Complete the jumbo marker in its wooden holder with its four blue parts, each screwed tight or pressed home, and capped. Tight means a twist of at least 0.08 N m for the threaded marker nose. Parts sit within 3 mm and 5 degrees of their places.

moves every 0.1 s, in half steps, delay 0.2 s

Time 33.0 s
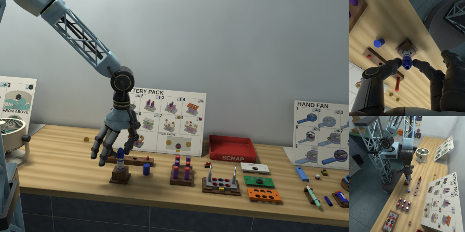C520 R460636501498600499426498433025t500475676i530595676m500524678r470594676e378489479

R499500501503474497500t500495500i500504498m500504500r500504498
R499500501501448496500t500492500i500515492m500507500r500514493
R499498499501420496500t500494500i500517491m500505500r500522488
R500498500501402499500t500497500i500516490r500518489
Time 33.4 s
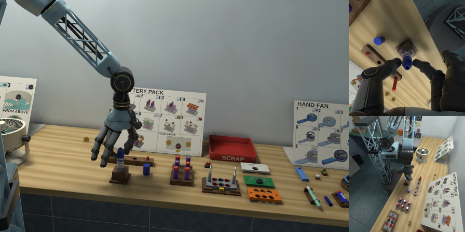C520 R460636501499600500440499420033t500471676i530600674m500527678r470599674e379488476

R500498500501396499500i500514490r500513491
R501498501501398499500i500512491r500510492
R497498500501398499500i500509493
R500498500500398500500r500505496
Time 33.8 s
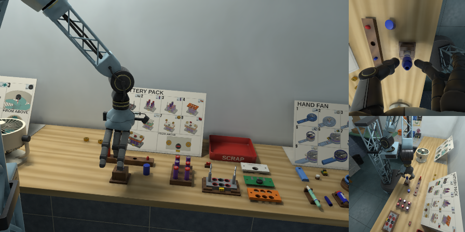C520 R460636501500600500508500400038t500468676i530620661m500530678r470620661e385484468

R500500500500398500500
R500500500500400500500i500501499
R499498499501402501500i500501499
R500498500501402501500
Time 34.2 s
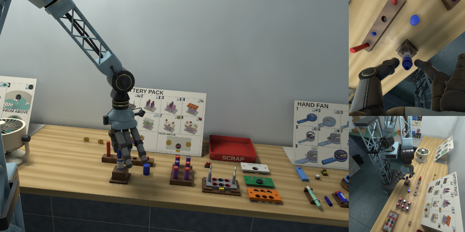C520 R460636501500600499573500432038t500468676i530624658m500530678r470625657e391481462

R500500500500402500500
R500500500501404499500
R499498499501404499500
R501498499500402500500
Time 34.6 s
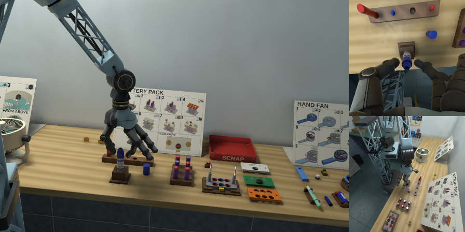C520 R460636501500600500600500495038t500468676i530625657m500530678r470625657e396480457

R500498500500402500500
R500500500500402500500
R499500499500402500500
R500498500500404500500
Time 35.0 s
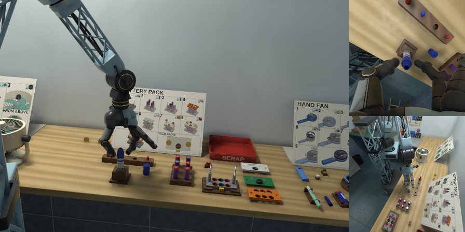C520 R460635501500600500579500562038t500468676i530625657m500530678r470625657e400479452

R500498500500404500500
R501498499500402500500
R500500500500402500500
R500500500500402500500
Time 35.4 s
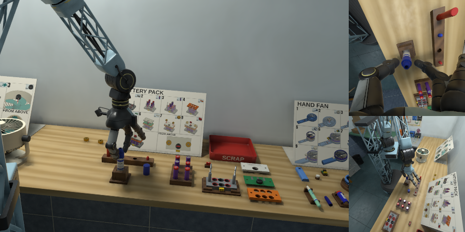C520 R460635501500600500520500598038t500468676i530625657m500530678r470625657e404479448

R500500500500402500500
R501500499500404500500e525500476
R500500500500404500500
R500500500500402500500
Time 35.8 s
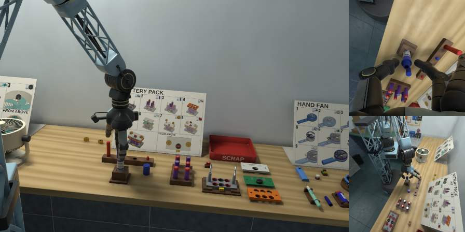C520 R460635501500600500451500587038t500468676i530625657m500530678r470625657e408478444

R500500500500402500500
R500500500500402500500
R500498500500402500500
R500498500500402500500
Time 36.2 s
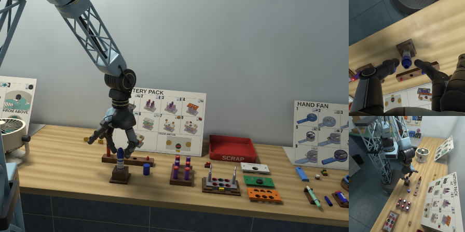C520 R460635501500600499406500534038t500468676i530625657m500530678r470625657e412479441

R500500500500404500500
R500500500501402501500
R500500500501404501500
R500500500501418499500
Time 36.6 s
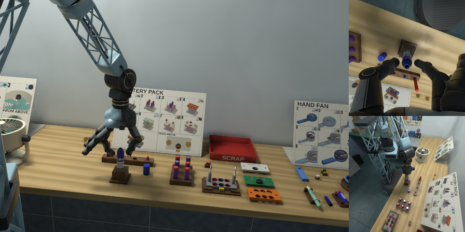C520 R460635501500600500406499465038t500468676i530625657m500530678r470625657e416479437

R500500500501436499500e522504479
R500500500500464500500
R501500499500486500500
R499500501500498500500
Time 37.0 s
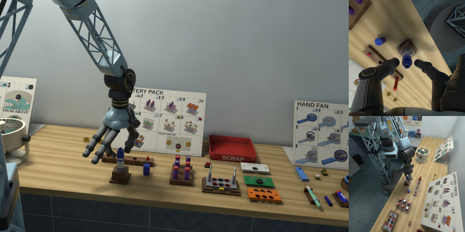C520 R460635501500600500433500426038t500468676i530625657m500530678r470625657e421480433

hold
hold
hold
Rt500501500m500499500
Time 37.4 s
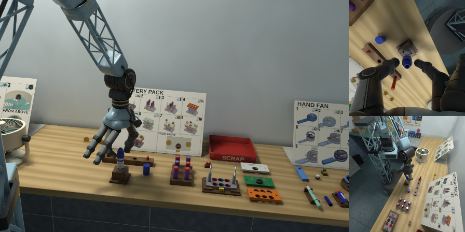C520 R460635501500600500434500425038t500468676i530625657m500530678r470625657e421480433

R500500500500502500500t500505500m500496500
Rt500508500m500492500
Rt500505500m500490500
Rt500505500m500495500
R500500500500502500500t500501500m500501500
